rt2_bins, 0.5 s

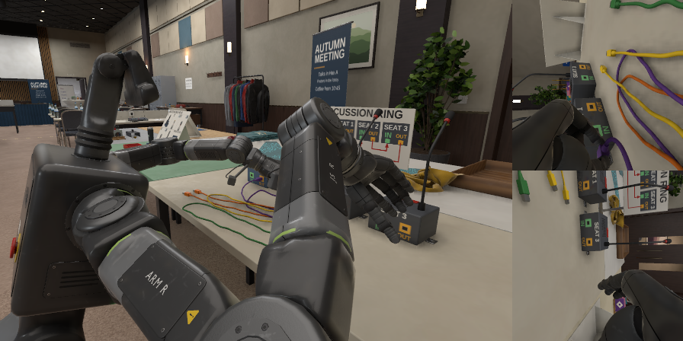R 469 -438 165, 31 -60 -74, 89 46 0, 96, tips 15 -12 123, 21 106 124, 4 106 125, -13 107 122, -28 104 102. L 662 3 62, 70 2 -71, -10 99 -7, 5, tips 13 -31 124, 16 -56 126, 7 -45 62, -10 -43 56, -22 -42 51. Base. Camera 15 -660 365, 58 77 -24, 80 -60 0

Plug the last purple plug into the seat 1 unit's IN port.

0 128 128 128 128 128 128 0 128 128 128 128 128 128 128 128 128 128 128 128 128 128 128 154 85 115 128 128 122 255 129 122 126 129 134 125 128 128 128 128 128 128 128 128 128 128 128 128
